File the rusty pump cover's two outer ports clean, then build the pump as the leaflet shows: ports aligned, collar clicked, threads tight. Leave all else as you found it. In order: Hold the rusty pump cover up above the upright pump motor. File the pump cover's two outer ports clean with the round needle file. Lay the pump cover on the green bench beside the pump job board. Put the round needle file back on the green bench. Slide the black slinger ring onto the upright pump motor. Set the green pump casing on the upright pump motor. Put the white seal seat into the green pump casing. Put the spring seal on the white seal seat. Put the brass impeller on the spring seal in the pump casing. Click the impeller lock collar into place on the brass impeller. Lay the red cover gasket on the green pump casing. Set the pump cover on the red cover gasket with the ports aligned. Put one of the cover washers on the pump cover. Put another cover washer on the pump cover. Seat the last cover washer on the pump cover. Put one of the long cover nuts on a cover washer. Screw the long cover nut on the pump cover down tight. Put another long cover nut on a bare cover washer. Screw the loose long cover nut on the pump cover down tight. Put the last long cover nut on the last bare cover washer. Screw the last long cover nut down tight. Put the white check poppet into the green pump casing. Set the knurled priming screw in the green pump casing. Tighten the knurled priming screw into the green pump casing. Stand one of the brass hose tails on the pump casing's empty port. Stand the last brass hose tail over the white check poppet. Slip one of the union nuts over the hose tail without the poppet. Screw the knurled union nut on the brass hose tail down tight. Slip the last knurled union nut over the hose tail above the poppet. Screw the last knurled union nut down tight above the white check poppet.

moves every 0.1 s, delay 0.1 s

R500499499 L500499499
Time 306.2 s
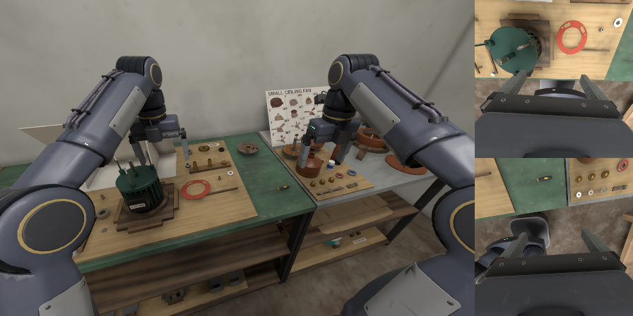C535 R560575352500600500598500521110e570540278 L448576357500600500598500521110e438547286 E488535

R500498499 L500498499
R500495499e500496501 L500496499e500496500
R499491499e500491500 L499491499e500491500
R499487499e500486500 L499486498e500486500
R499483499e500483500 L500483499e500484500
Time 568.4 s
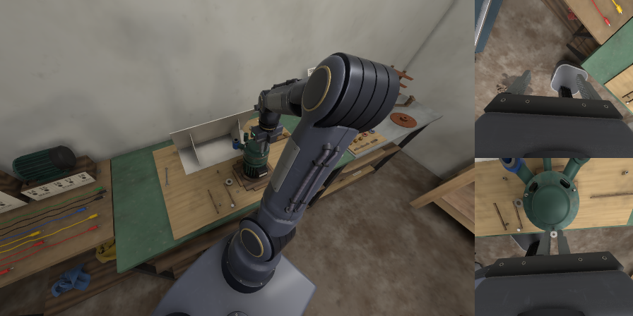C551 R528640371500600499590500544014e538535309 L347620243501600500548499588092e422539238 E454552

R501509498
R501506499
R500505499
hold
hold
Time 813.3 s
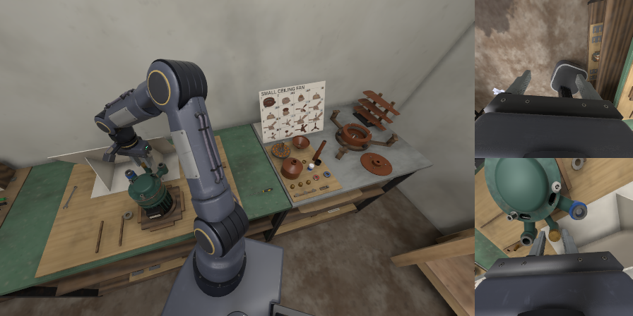C551 R407645358500600500401500514034e472547336 L364620165501600501498499600092e431538198 E424552

hold
hold
hold
hold
R502500499500513500500
R502500499500535500500
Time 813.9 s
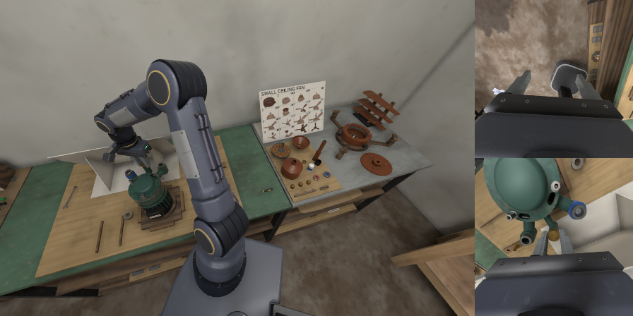C551 R407645358500600500401500516023e471547335 L364620165501600501498499600092e431538198 E424552

R502500499500550500500
R502499499500556500500e496499496
R502499499500557500500
R502499499500556500500
R502499499500557500500
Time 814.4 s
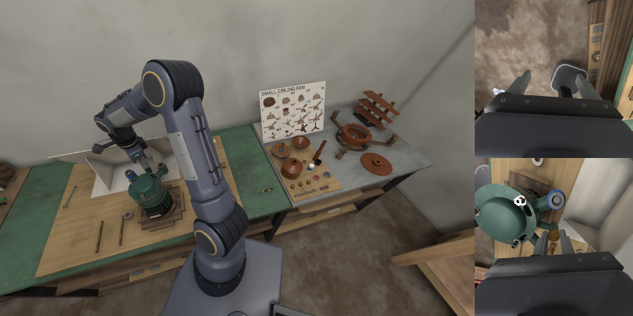C551 R407645358499600500452500588023e470545332 L364620165501600501498499600092e431538198 E424552

R502499499500558500500
R502499498499558500500
R502499498499557500500
R502499498499557499500
R502499498499556499500
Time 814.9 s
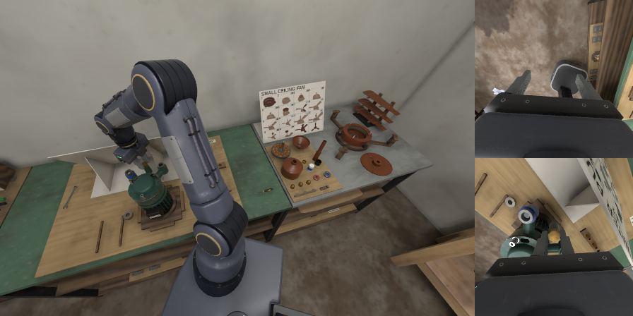C551 R407645359499600500551500586023e467544329 L364620165501600501498499600092e431538198 E424552

R502499498500557500500
R502499498500556500500
R502499498499557500500
R502499498499556500500
R502499498500556500500
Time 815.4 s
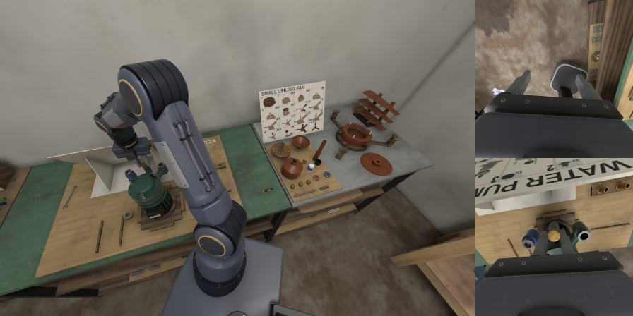C551 R407645359500600500599500490023e464543324 L364620165501600501498499600092e431538198 E424552

R502499498500557500500
R501499498500556500500
R501499498499557500500
R502499498499558500500
R502499499500558500500
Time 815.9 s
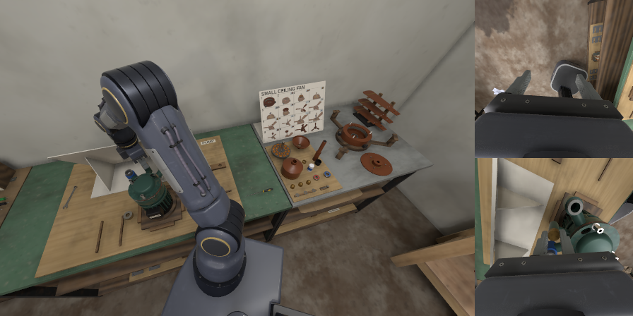C551 R407645358500600500552500414024e459542319 L364620165501600501498499600092e431538198 E424552

R502499498500545500500
R502499498500523500500
hold
hold
R501499498499512500500
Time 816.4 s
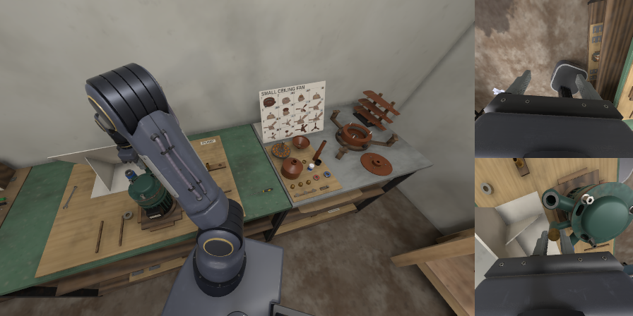C551 R407645359500600500504500400024e458542316 L364620165501600501498499600092e431538198 E424552

R501499498499521500500
R501499498500516499500
hold
R501499498500502500500
hold
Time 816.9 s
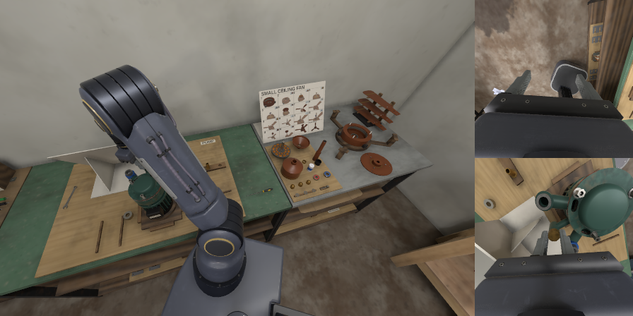C551 R407645358500600500484500401023e456542315 L364620165501600501498499600092e431538198 E424552

hold
R501499498499510500500e499500501
R501499498499519500500
R501499498500516500500
hold
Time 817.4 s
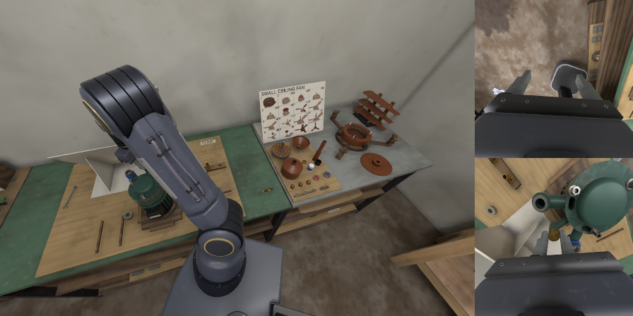C551 R407645358500600500469500405024e456542315 L364620165501600501498499600092e431538198 E424552

hold
R501499499500501500510
hold
hold
hold
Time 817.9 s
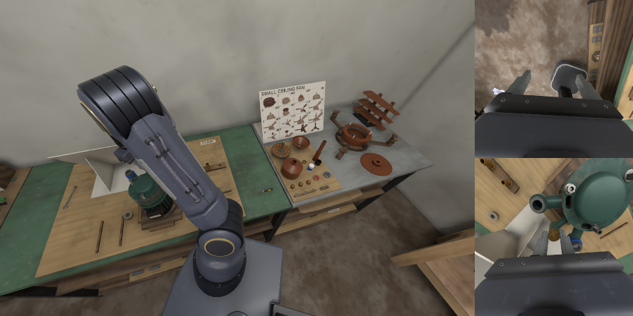C551 R407645358500600500466500406033e456542315 L364620165501600501498499600092e431538198 E424552

R501498499500501500497
R502488500
R504478502500498500500
R506481503500487500500
R507490503500475500500
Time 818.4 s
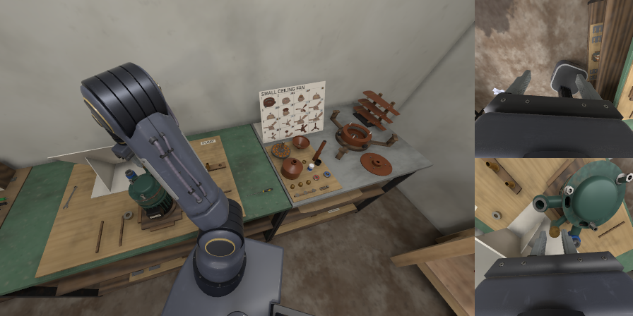C551 R408639359500600500473500404030e459540314 L364620165501600501498499600092e431539198 E424552

R508497505500468500500
R509499506500466500500
R510499506500465500500
R511499506500464500500
R511500506500465500500
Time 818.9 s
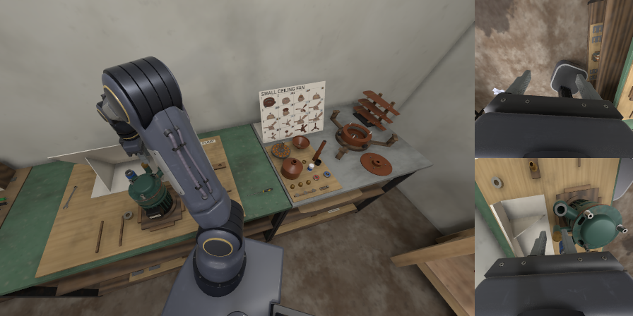C551 R413638362500600500535500406030e465540319 L364620165501600501498499600092e431539198 E424552

R511500506500465500500
R511500505500464500500
R511499505500465500500
R510499505500465500500
R510500505500465500500
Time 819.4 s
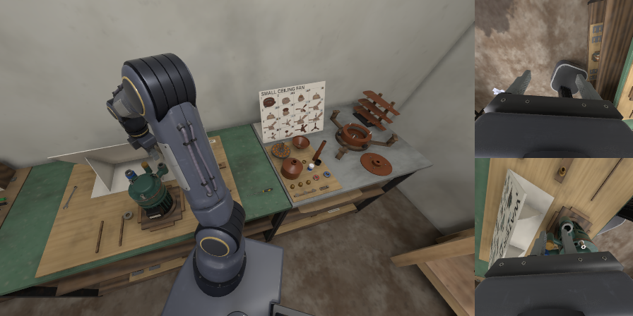C551 R418638365500600500584500446030e470540322 L364620165501600501498499600092e431539198 E424552

R511500506500464500500
R512500507500464500500
R512500507500465500500
R512500506500465500500
R511500506500464500500
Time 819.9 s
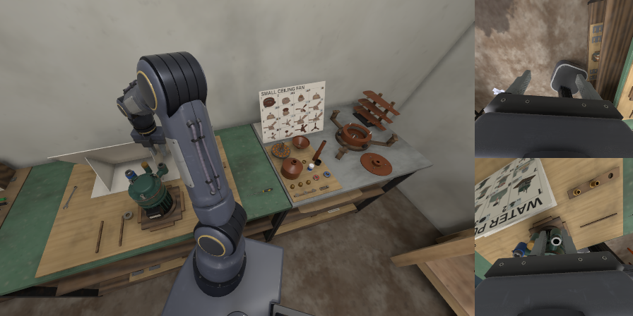C551 R424638369500600500600500509030e475540324 L364620165501600501498499600092e431539198 E424552

R511500506500464500500
R510500505500464500500
R510501505500465500500
R511501505500465500500
R512502506500465500500
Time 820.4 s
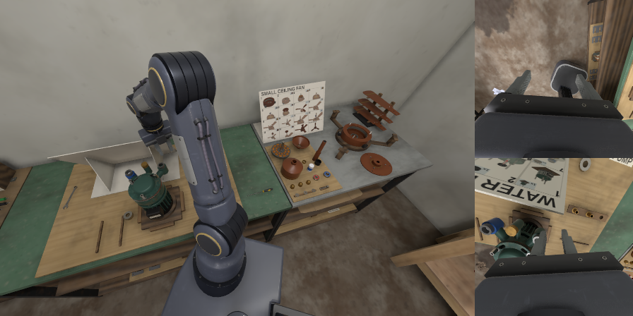C551 R429639372500600500573500568030e478540326 L364620165501600501498499600092e431539198 E424552

R512503507500465500500
R512504507500464500500
R512503507500464500500
R512503506501465500500
R511503506501465500500
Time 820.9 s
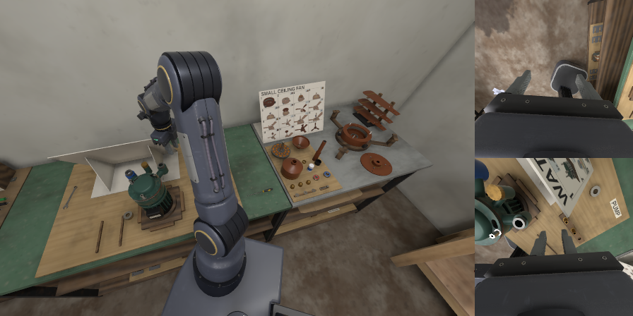C551 R435641376500600500516500599030e481540328 L364620165501600501498499600092e431539198 E424552

R510503505500465500500
R510503505500464500500
R510504505500464500500
R510505505500464500500
R510507505500464500500
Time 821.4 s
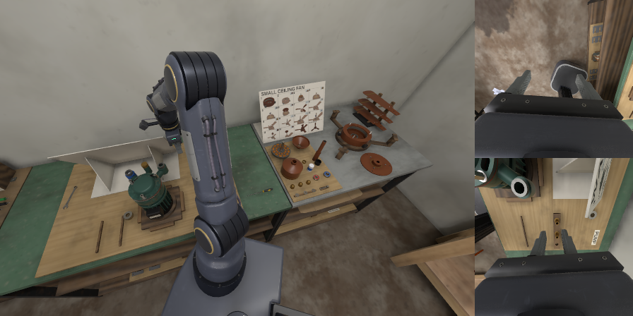C551 R440644379500600500453500588030e483541330 L364620165501600501498499600092e430539198 E424552

R510511505500465500500
R510516505500466500500
R510531505500470500500
R510545505501475500500
R508550504501478501500
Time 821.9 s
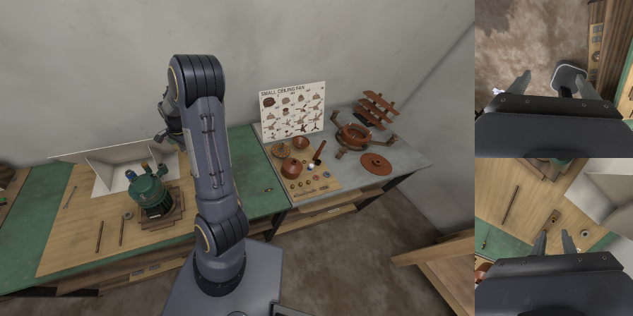C551 R445658382500600500412501548030e480546337 L364620165501600501498499600092e430539198 E424552

R507547503500480501500
R506538502500484500500
R504527502501489500500
R502513500501495500500
R501504499500498500500
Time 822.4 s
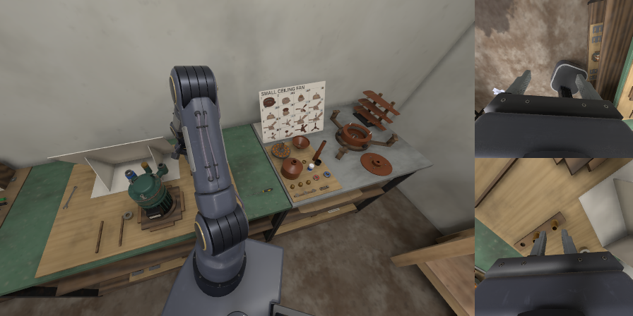C551 R447676383500600500403500524030e476554346 L364620165501600501498499600092e431539198 E424552

hold
hold
R501507500
R500516500
R500518500
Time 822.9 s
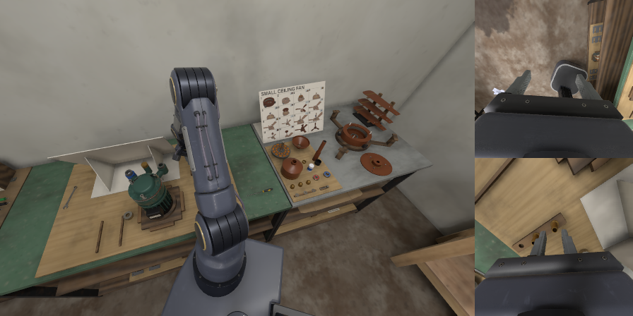C551 R447681383500600499403500524030e475557348 L364620165501600501498499600092e430539198 E424552

R501515499
R501512499
R501510499
R501506500
hold
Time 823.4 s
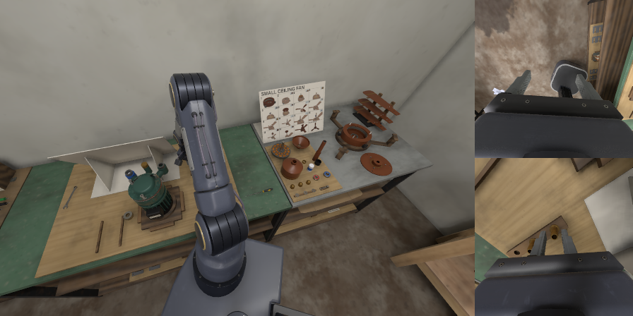C551 R447686383500600500403500524030e473561351 L364620165501600501498499600092e431539198 E424552

R500499499
R500499498500500500470
hold
R501499499
hold
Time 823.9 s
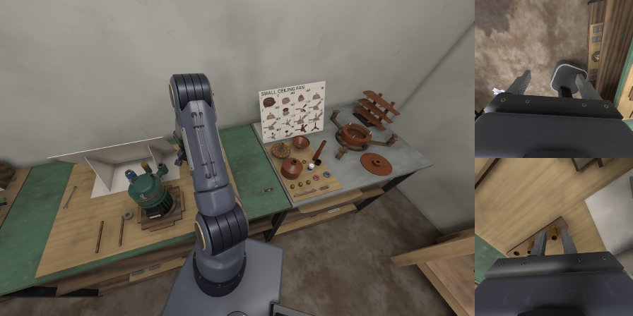C551 R447686383500600500403500524022e473561351 L364620165501600501498499600092e431539198 E424552

hold
hold
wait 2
R501487499
R500475499
R497463496
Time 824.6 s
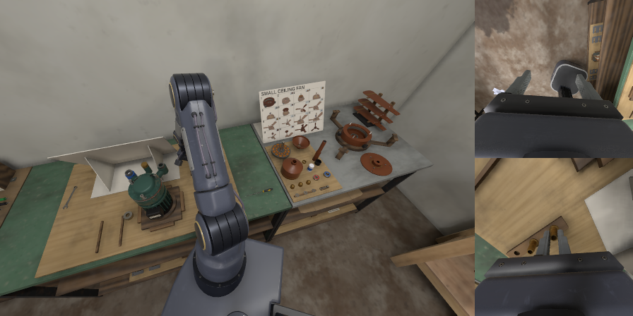C551 R447683383500600500403500524015e475558349 L364620165501600501498499600092e431539198 E424552

R495456493
R493452491
R492451489
R491450488
R490451487
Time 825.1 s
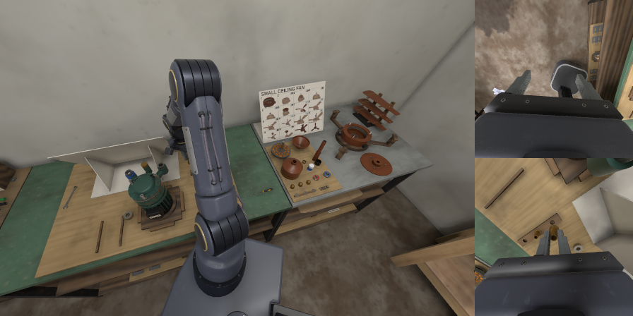C551 R443656379500600500403500524015e482545336 L364620165501600501498499600092e430539198 E424552

R486452484
R483457480
R479461475
R476466471
R474476469
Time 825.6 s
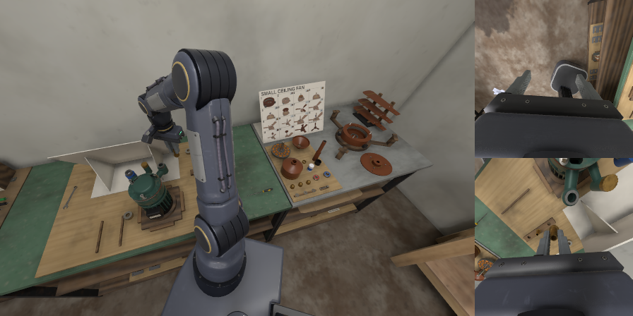C551 R434636369500600500403500524015e488539326 L364620165501600501498499600092e430539198 E424552

R474487470
R479498475
R486505482
R493504490
hold
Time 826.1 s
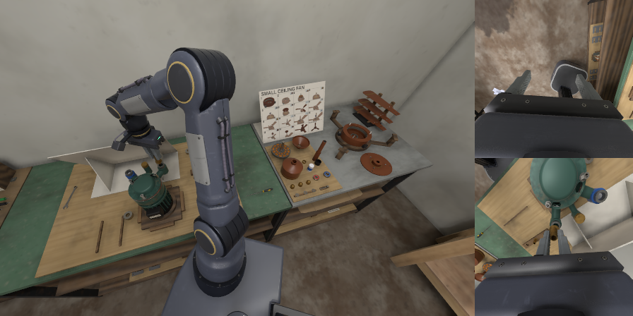C551 R422632356501600500403501524015e485539326 L364620165501600501498499600092e431539198 E424552

R501499500
hold
hold
hold
R502506505
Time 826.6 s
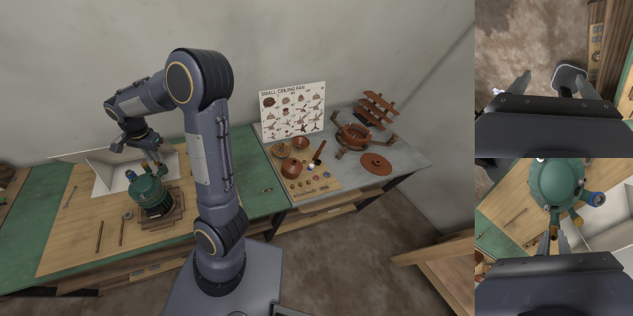C551 R422632356500600500403500524015e485539326 L364620165501600501498499600092e431539198 E424552

R503511509
R502512507
R501508502
R501506500
R501505500
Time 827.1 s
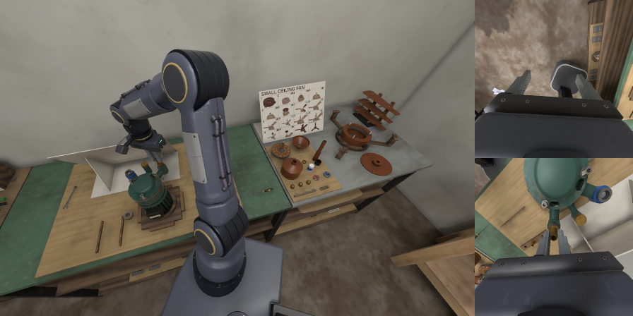C551 R423638359500600499403501524015e483540328 L364620165501600501498499600092e431539198 E424552

hold
hold
hold
R501499499500500500511
hold
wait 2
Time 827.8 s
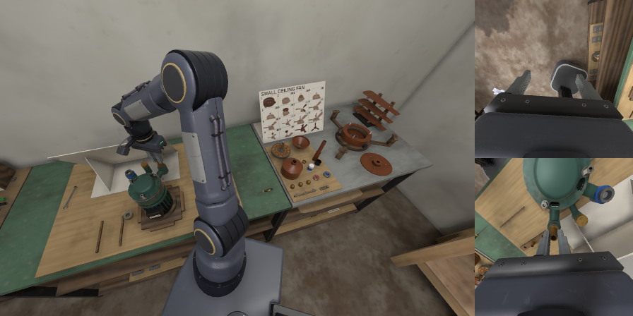C551 R423638359501600499403501524023e483540328 L364620165501600501498499600092e431539198 E424552

hold
R501500500
R501494500
R502483500
R509481505500502500504
R522490515500505500500
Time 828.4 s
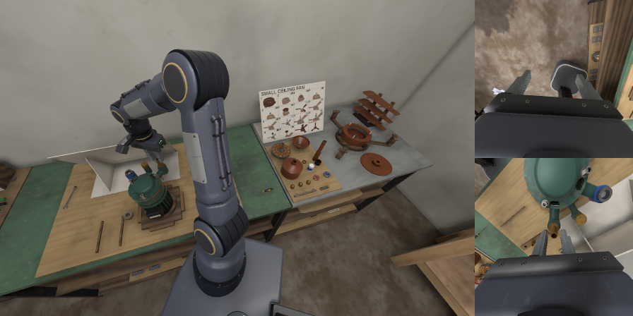C551 R423634359500600499403501524026e485539326 L364620165501600501498499600092e431539198 E424552

R532507522500507500500
R534522524500508500500
R531532522500508500500
R530537521501508500500
R529537520501507500500
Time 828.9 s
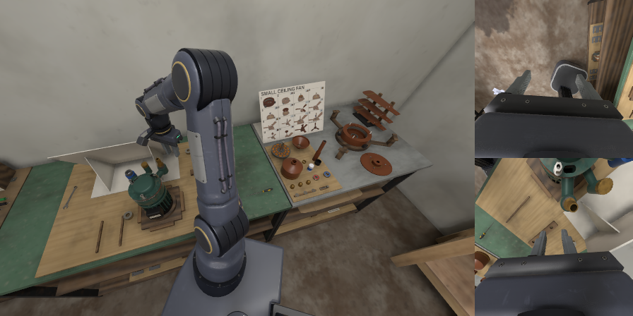C551 R440646372500600499408501538030e486540329 L364620165501600501498499600092e430539198 E424552

R528537519500507500500
R528537519500507500500
R529538520501507500500
R528535519501507501500
R526533518501507501500
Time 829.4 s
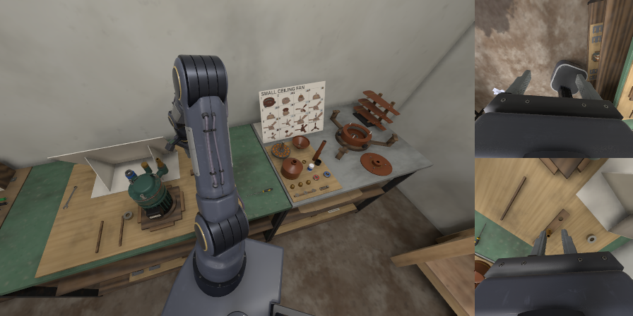C551 R455666382500600499413500550030e482548340 L364620165501600501498499600092e430539198 E424552

R522528515501506500500
R517521511500504500500
R511513507500502500500
R505505503
hold
